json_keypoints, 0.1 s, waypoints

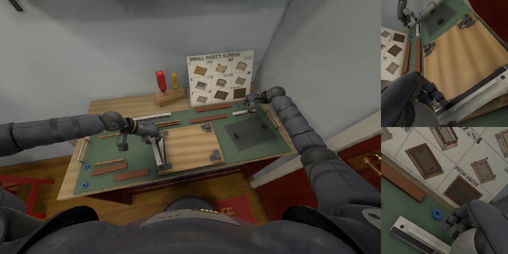R 671 -350 874, 0 0 -100, 98 19 0, 21, tips 15 22 124, 15 73 126, 6 43 74, -10 40 66, -21 39 59. L 424 177 903, 2 1 -100, -36 93 1, 15, tips 15 -26 124, 15 -66 125, 7 -45 63, -10 -42 56, -22 -41 51. Base. Head 0 55. Camera 122 0 1456, 57 0 -82, 0 -100 0
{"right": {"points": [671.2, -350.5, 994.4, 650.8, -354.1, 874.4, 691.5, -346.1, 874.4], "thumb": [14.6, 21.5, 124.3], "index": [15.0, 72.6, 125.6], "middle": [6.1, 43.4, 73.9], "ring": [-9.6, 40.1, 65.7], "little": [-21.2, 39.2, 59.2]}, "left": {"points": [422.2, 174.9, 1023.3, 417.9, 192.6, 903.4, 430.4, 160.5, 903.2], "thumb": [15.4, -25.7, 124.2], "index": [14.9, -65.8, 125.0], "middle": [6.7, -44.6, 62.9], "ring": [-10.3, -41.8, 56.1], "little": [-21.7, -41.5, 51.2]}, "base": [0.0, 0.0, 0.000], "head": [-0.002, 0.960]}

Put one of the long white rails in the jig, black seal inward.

{"right": {"points": [671.4, -350.6, 994.8, 651.3, -354.1, 874.8, 691.3, -346.3, 874.9], "thumb": [14.8, 21.8, 124.4], "index": [14.8, 71.2, 125.6], "middle": [5.7, 43.8, 73.3], "ring": [-9.6, 40.0, 65.7], "little": [-20.7, 38.5, 58.5]}, "left": {"points": [413.5, 141.7, 1023.2, 410.1, 152.1, 903.2, 421.6, 135.4, 903.2], "thumb": [16.3, -36.1, 121.4], "index": [16.6, -55.4, 122.2], "middle": [6.7, -44.7, 62.8], "ring": [-10.0, -41.7, 56.4], "little": [-21.1, -41.0, 51.6]}, "head": [-0.005, 0.959]}
